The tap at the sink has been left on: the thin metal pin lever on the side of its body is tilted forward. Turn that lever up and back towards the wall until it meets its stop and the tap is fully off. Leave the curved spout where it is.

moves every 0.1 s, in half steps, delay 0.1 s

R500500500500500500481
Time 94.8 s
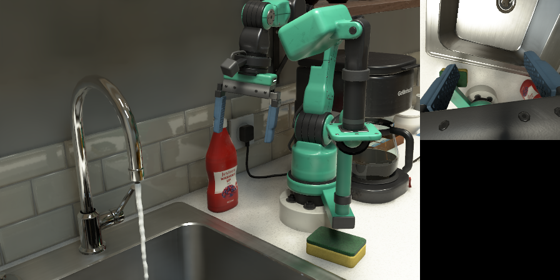C519 R510561439485599494409489539076

R492506506499500506500
R477518515500500513462
R458530527499502521500
R442540536499502528460
R435546540497502532468
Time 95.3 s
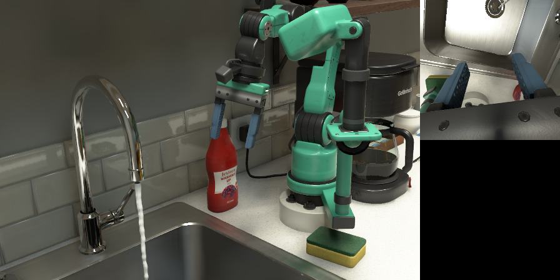C519 R502566444472596493411477540032

R433546544498500534467
R434546542498502534500
R434546542497502535500
R433544541497502535500
R433544541498502534500
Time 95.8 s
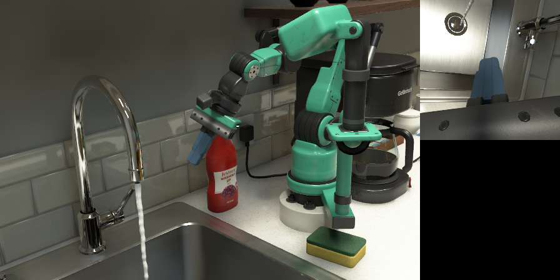C519 R485578455444583491423452542000

R437542540500502533500
R443538538499500531500
R454530532499500526500
R464524525499502521500
R477516515500502513500
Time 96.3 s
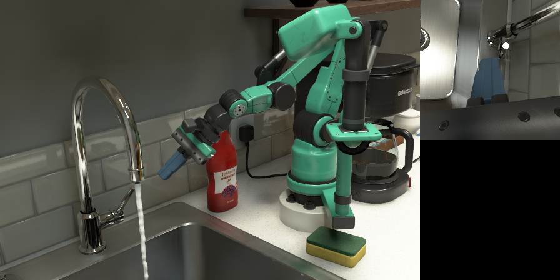C519 R471587464425566492438435543000

hold
R498502501
hold
hold
R492516499
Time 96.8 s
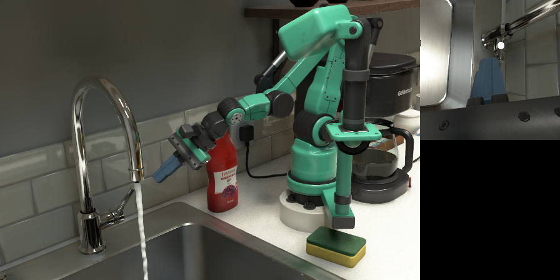C519 R470588465424564492439434543000

R481538495
R467554493
R455560494
R450550500
R449528506
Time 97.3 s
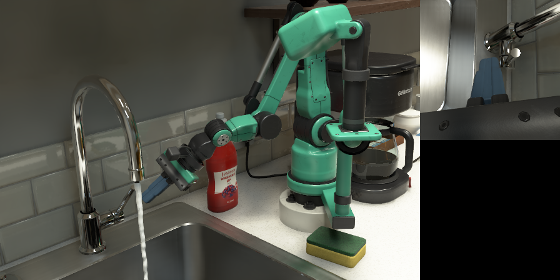C519 R461601464424564492439434543000

R457504510
R468486511498500501500
R474476512500500503500
R471472515
R468474517500500503500
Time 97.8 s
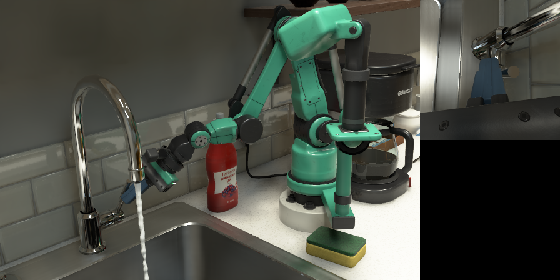C519 R452598467423564492440433544000

R467476523500500503500
R468482524501500504500
R473486523501500504500
R482492519
R490496513
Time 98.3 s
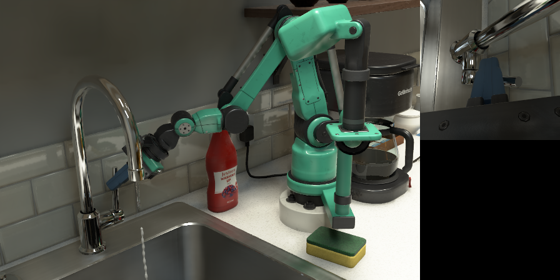C519 R445594473422562492441432544000

R496500508
hold
hold
R500498503
R509494486500502500500
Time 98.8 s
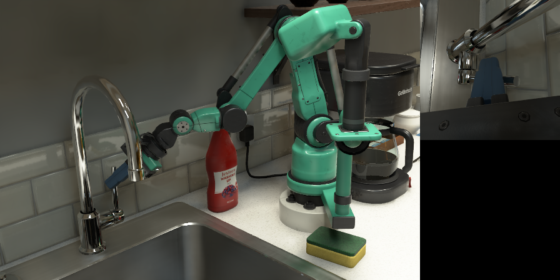C519 R445594473422562491441432544000

R526486468500504500500
R554476456500506497500
R577470456500506497540
R592466465500506497540
R594466479500508497540
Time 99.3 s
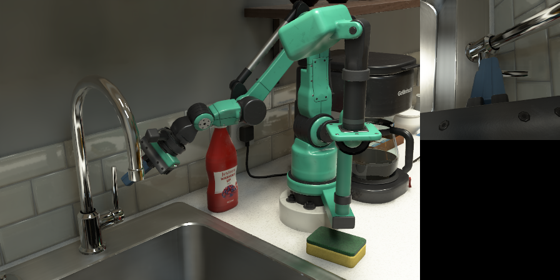C519 R460588464423563495442433546000

R583470490500506497540
R564478494499504498540
R536488498499502498540
R512496499499502498540
hold
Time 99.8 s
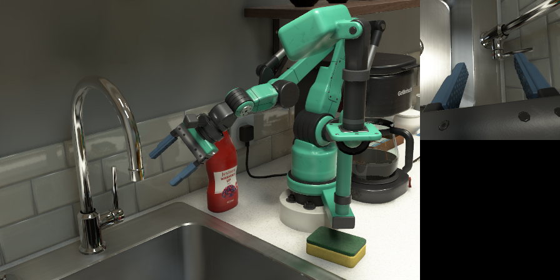C519 R473583462424564498443434549075

hold
hold
hold
hold
hold
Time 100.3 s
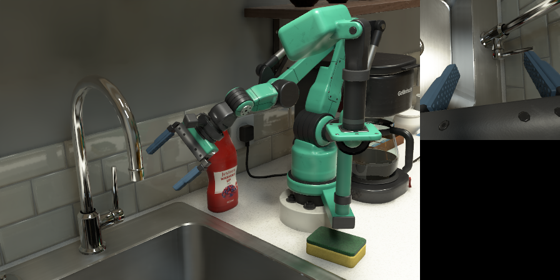C519 R473583462424565498443434549076

hold
hold
hold
hold
hold
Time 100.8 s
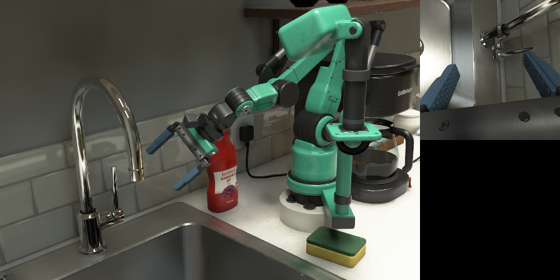C519 R473583462424565498443434549076

hold
hold
hold
hold
hold
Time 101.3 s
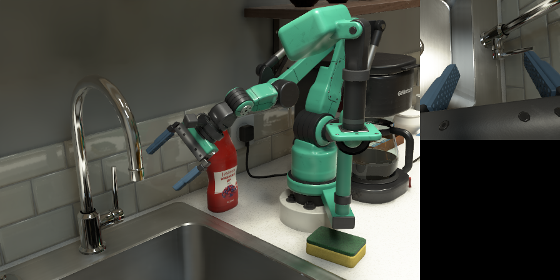C519 R473583462424565498443434549076

done
